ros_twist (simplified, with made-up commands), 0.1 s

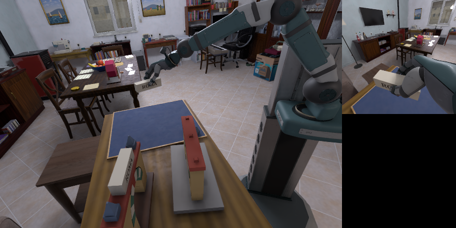R 96 -717 302, 51 -46 -73, -67 -74 0, 31, tips 15 24 124, 20 69 125, 4 70 125. Base. Camera 793 -354 589, -79 -30 -53, -30 95 -9

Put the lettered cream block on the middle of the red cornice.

twist: {linear: {x: 0.000, y: 0.000, z: 0.000}, angular: {x: 0.00, y: 0.00, z: 0.00}}
gripper: {position: 0.016}
thumb: {thumb_x: 0.000, thumb_y: 0.000, thumb_z: 0.000}
index: {index_x: 0.000, index_y: 0.000, index_z: 0.000}
middle: {middle_x: 0.000, middle_y: 0.000, middle_z: 0.000}
cmd_vel: {linear: {x: -0.013, y: 0.000}, angular: {z: 0.04}}
